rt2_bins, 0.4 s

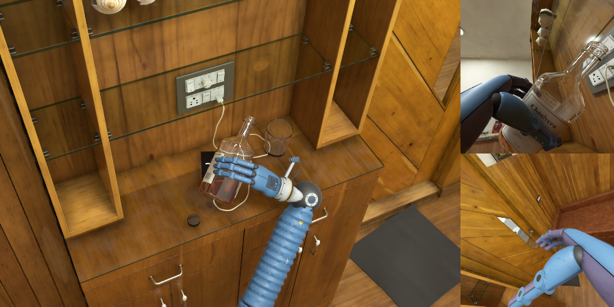R 574 -55 555, 51 80 -30, 76 -59 -27, 116, tips 15 -27 139, 23 111 142, 6 111 142, -11 111 137. L 518 711 124, 3 98 -18, 46 -17 -87, 87, tips 16 13 141, 22 -88 142, 5 -89 142, -11 -89 138. Camera -402 411 1331, 62 19 -76, 33 -94 3

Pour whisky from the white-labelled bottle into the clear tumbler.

0 128 128 128 128 128 128 0 128 128 128 128 128 128 128 128 128 128 128 128 149 103 128 134 168 131 96 128 128 128 128 128 128 128 128 128 128 128 128
